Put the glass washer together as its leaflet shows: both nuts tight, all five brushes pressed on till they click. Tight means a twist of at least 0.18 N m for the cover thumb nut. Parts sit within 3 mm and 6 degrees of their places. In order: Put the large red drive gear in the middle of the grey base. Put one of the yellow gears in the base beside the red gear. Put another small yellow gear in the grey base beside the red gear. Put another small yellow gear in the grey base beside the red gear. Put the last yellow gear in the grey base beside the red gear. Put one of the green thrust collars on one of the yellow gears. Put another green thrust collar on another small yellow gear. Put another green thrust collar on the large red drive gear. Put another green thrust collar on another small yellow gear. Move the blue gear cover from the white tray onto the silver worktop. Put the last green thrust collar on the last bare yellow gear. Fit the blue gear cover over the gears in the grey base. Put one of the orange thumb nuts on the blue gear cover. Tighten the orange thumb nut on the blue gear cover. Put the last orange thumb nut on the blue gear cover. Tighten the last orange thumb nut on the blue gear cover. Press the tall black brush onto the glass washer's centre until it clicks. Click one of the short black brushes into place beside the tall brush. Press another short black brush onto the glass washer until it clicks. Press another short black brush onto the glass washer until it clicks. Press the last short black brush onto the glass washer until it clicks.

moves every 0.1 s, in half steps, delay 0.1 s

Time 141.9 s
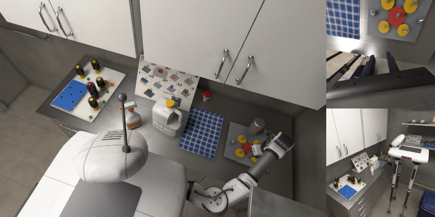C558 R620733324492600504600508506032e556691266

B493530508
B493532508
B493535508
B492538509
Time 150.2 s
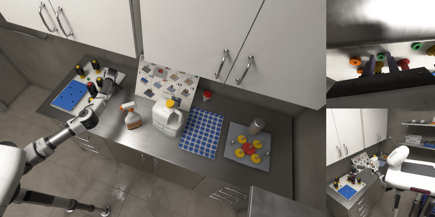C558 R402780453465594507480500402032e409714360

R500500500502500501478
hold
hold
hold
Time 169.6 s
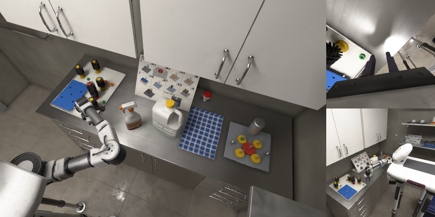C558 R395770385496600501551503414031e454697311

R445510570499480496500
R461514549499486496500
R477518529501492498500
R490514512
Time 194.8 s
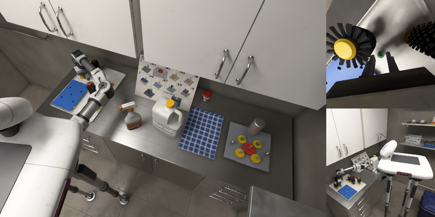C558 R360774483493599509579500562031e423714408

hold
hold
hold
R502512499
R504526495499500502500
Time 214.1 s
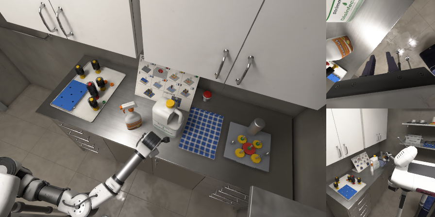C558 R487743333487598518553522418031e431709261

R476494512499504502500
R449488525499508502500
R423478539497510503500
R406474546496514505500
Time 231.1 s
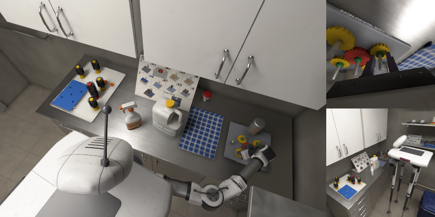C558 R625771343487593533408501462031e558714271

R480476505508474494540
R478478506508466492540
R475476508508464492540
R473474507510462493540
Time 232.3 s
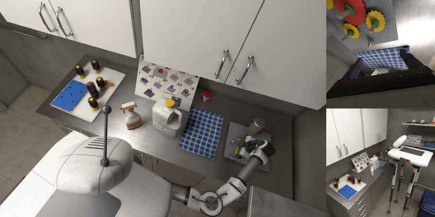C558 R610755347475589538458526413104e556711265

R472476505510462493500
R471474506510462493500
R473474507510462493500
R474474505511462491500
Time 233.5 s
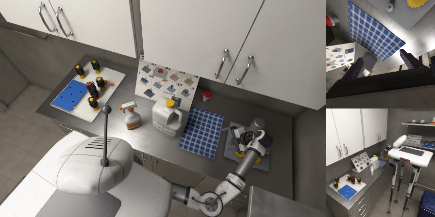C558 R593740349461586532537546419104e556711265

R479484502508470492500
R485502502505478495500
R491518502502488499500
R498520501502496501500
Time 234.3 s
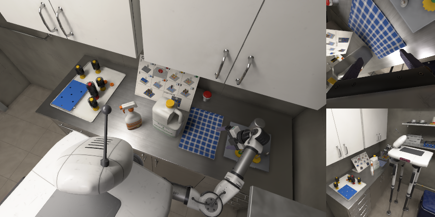C558 R589740350459586529553549431104e557712266

hold
Re493466494
Re490438493
Re487424496
Re485426502
Re484430506
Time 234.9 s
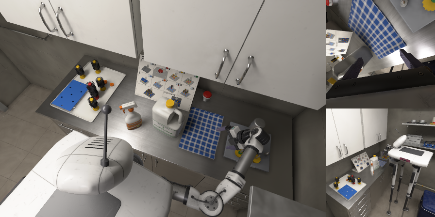C558 R589740350459586529553549431104e555702265

R500500500501500498500e485434510
Re486444513
Re492468508
R500500500500500500500
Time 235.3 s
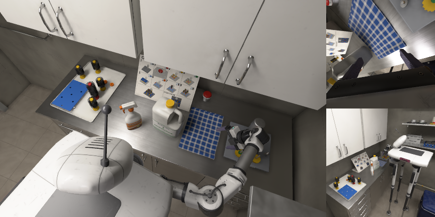C558 R589740350459587529554548431104e552690266

hold
R500500500
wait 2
B499501500
B498504499
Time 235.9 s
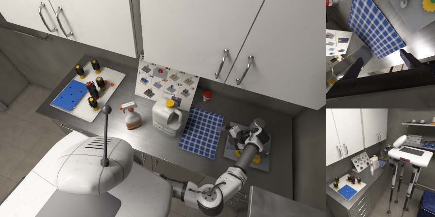C558 R589740350459587529554549431104e551688267

B497507497
B496510496
B494513495
B492516495
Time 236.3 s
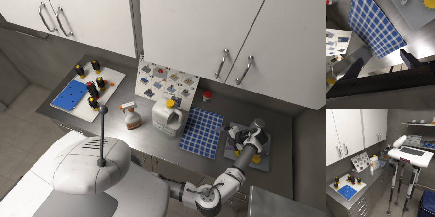C558 R587740349459587529553548430104e549688266

B491519494
B490521493
B489524491
B488526490
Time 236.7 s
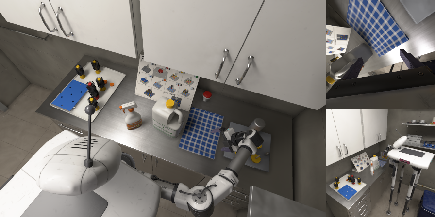C558 R581740347460587530552549430104e541688265

B487529489
B485532489
B484534488
B483536488
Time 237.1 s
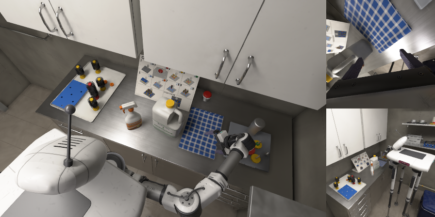C558 R572740343461587531550549428104e529688262

B483538487
B482540486
B481542485
B480543484
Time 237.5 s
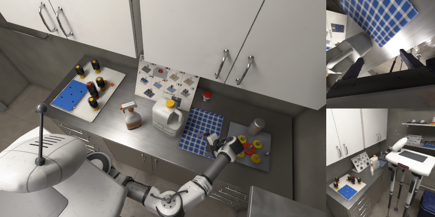C558 R558740339462587533547549426104e513688260

B479545484
B479546484
B478547483
B478548483
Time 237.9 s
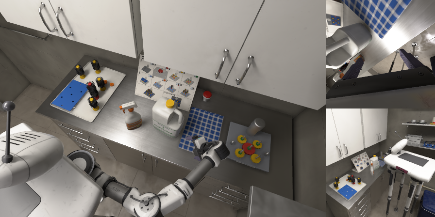C558 R543740335463587534544549424104e494688257

B478549483
B478549483
B478549482
B477550482
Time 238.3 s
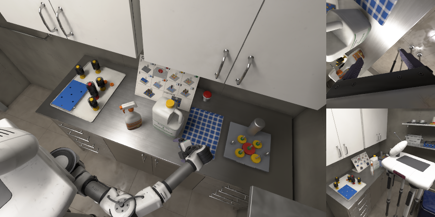C558 R526740331465587536540549422104e473688256

B477550482
B477549483
B478549483
B478548483
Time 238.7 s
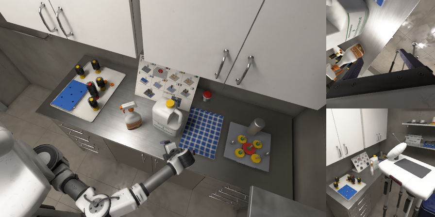C558 R510740328467587538537549421104e452688255

B478548483
B479546483
B479545484
B480544484
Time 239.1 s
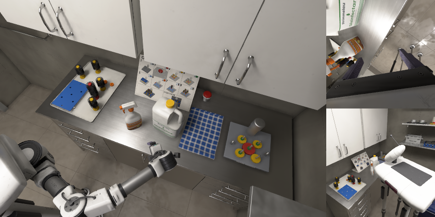C558 R491740325469587539532549419104e431688256

B480543485
B481541486
B482539487
B483537487
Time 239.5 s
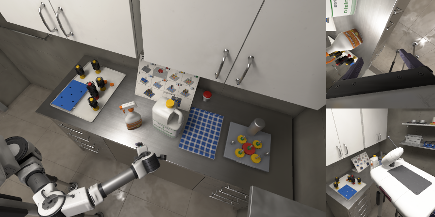C558 R475740324471587541529548417104e413688257

B484535487
B485533488
B486530489
B487528490
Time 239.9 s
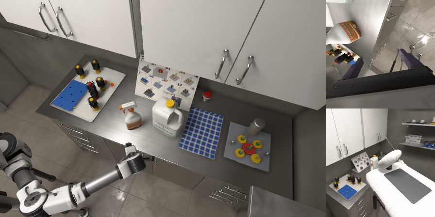C558 R462740323472587542526548416104e397688259

B488525491
B489523492
B491520493
B492517494
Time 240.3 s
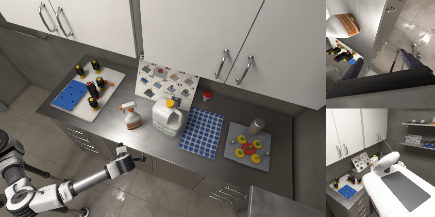C558 R453740323473587542524548416104e386688260

B494514495
B495511496
B496508497
B497505498
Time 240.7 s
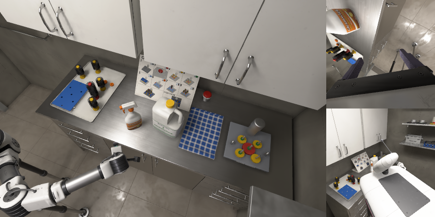C558 R447740323474587543522548415104e380688261

hold
hold
hold
hold
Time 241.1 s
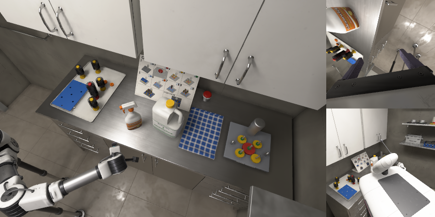C558 R446740323474587543522548415104e378688261

hold
hold
B497495500
B491487501
B484477502
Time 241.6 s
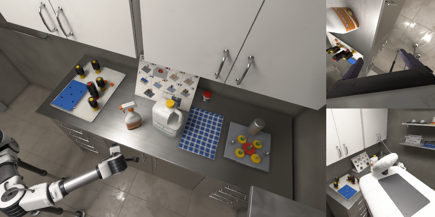C558 R446740323474587543522548415104e379688261

B478470502
B474464502
B473462503
B474462503
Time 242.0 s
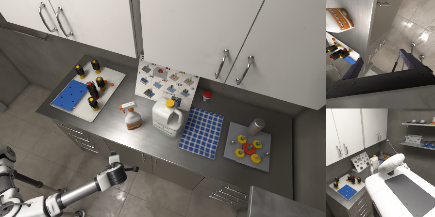C558 R447740310474587543522548415104e380688248

B476466502
B480472502
B485480502
B492489501
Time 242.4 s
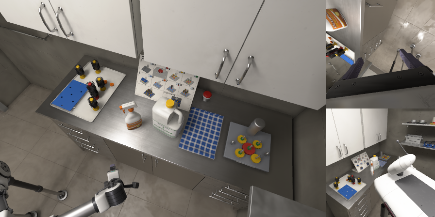C558 R449740293473586543523549416104e382688231

hold
hold
hold
hold
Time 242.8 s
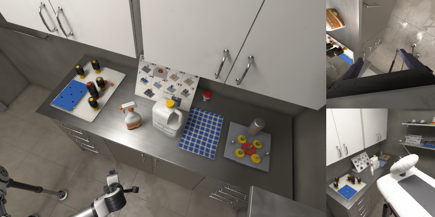C558 R449740291473587542523549416104e382688228

hold
hold
hold
hold
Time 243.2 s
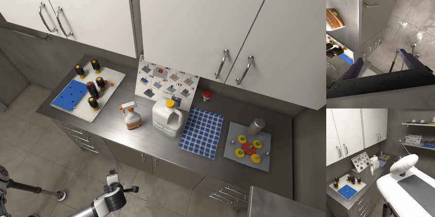C558 R449740291473587542523548416104e382688228

Re505532489
Re509560482
Re514578481
Re514578487
Re514576494
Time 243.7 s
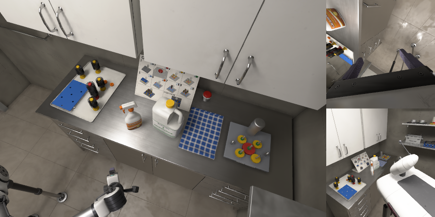C558 R449740291473587542523548416104e384698226

Re515576500
Re517580507
Re518580511
hold
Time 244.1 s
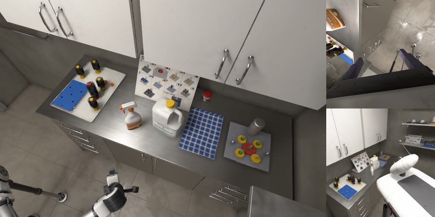C558 R449740291474587542524548416104e387713225

R495496511504502501500
R486486534513502504500
R478474562524504505500
R471462589534506505500
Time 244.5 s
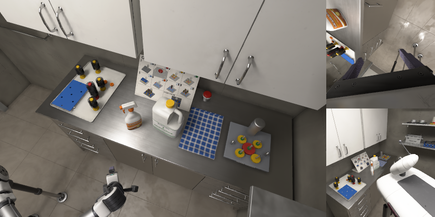C558 R448739293473585546522552417104e387717226

R467454603537506508500e517586528
R464450606541506509500e518592532
R465452604540508511500
R464446600539510511500
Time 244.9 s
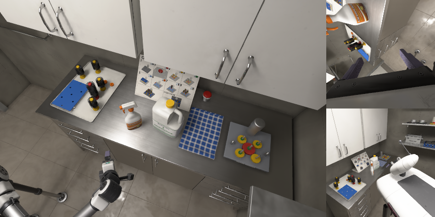C558 R441731313471570566516571432104e390730230

R463442596538510513500
R464440592537510517500
R468438586536512520500
R469438583535514522500
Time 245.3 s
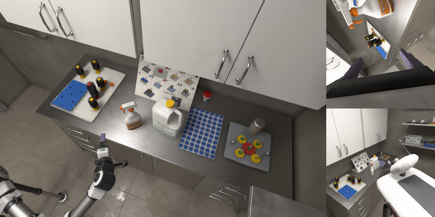C558 R435721330471551581507586449104e391738233

R468438578533514522500
R471442573530514525500
R474444570528514526500
R480446565527514528500
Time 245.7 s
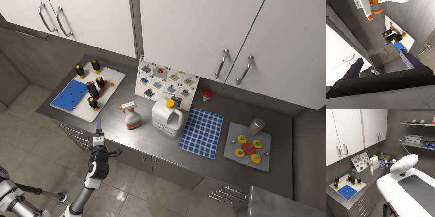C558 R427707349474524594486595472104e392744238

R481450561525514530500
R485454560522514533500
R488460557517514534500
R489464555516514533500
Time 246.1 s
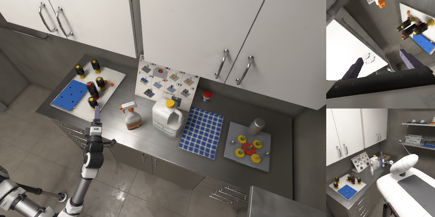C558 R423698360480505598467594488104e393747241

R491470554515514535500
R493476554513512537500
R494484552510512538500
R494490552508510538500
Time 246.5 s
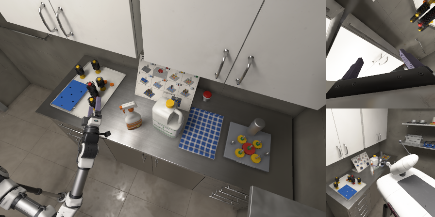C558 R421691372490491599444583502104e396744243

R494496552506510539500
R496502553501510540500
R494508552499508539500
R492514552497506539500
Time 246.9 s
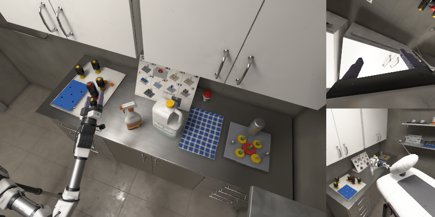C558 R420690384503486599422562511104e398727242

R491520554496506538500
R489524555493506540500
R485528552493506540500
R484534551491504539500
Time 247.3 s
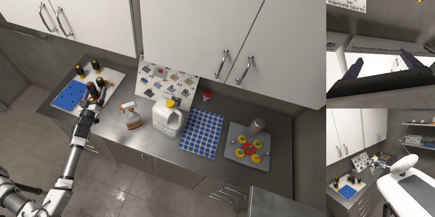C558 R419693393510490599410542513104e399702247

R482538551489502539500e495422557
R477540552487500538500
R471542552485500537500
R468544549483500539500
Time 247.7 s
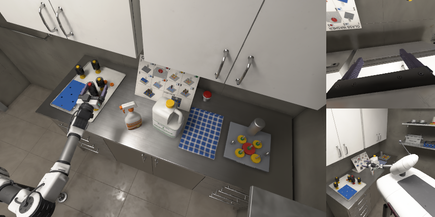C558 R415701405514501599402513513104e398686257

R464546548483498537500
R462548546483496537500
R457550544482494536500
R453548541480494536500
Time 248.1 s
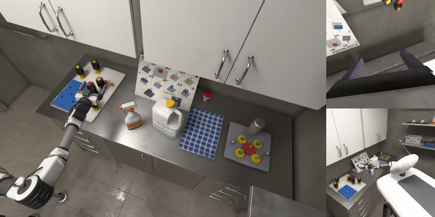C558 R408710414510516598401488512104e397678269

R449546540480494534500
R446544537478492533500
R452538530481492530500
R466526517486494521500
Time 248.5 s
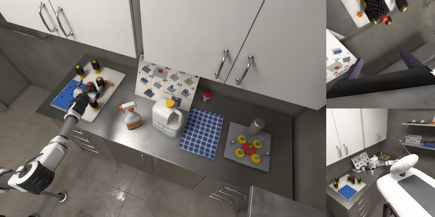C558 R398720422500531595406466511104e396673280

R476516510492496512500
R481510507495496509500
R481510507495496509500
R483512508493496509500
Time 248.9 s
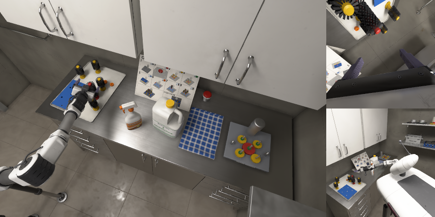C558 R392724425493537593411456511104e396672285

R483512508492496508500
R475514509490496512500e499500518
R456522515486494521500
R441532519480490528500
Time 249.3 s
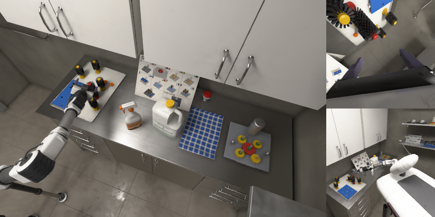C558 R388726427488541590413451511104e395672288

R431532518477486531500
R430528514475486530500
R429524507475484530500
R428520505475484528500
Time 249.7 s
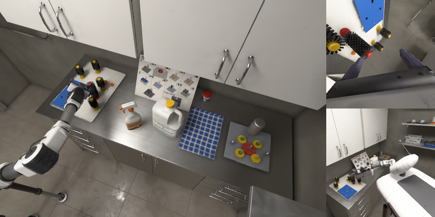C558 R375732430472551581424437513104e395673296

R429520503477484529500
R427518500477482529500
R430526497477482529500
R437542497479484523500
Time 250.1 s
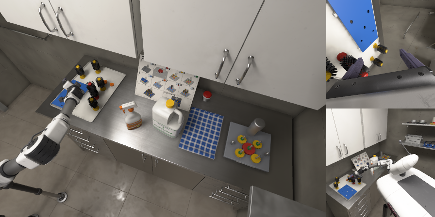C558 R360736430452556568436425517104e393674305

R451574499483488518500
R467590499489492511500
R485582500496496507500
R496556499
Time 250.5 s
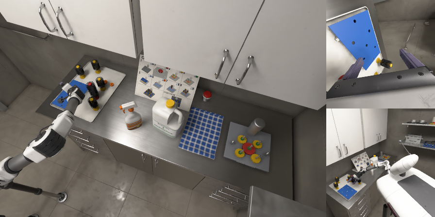C558 R350749430439556556445419521104e395681314

R500528500
hold
hold
hold
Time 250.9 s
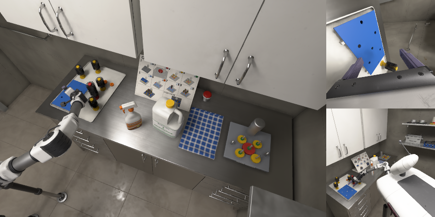C558 R349756430438555556446418521104e397686315

hold
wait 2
R504522499498500499500
R509544498
R509554498499500498500
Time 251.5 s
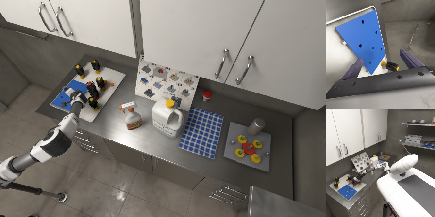C558 R350757430438556556446419521104e397687316

R506548500
R502536501
R497526503
R492514506
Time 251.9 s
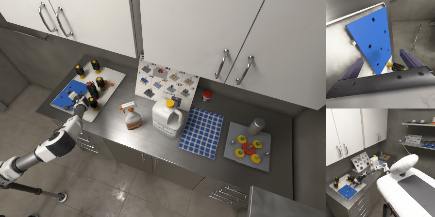C558 R351767430439556556445419522104e398692317

R487504511
R484502512
R486502513
hold
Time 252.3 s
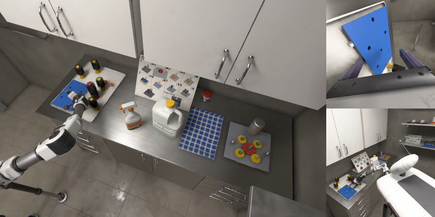C558 R349768431439557555445420522104e397693320

R495500505
R497490503501500504500
R497478503
R499468502503500505500
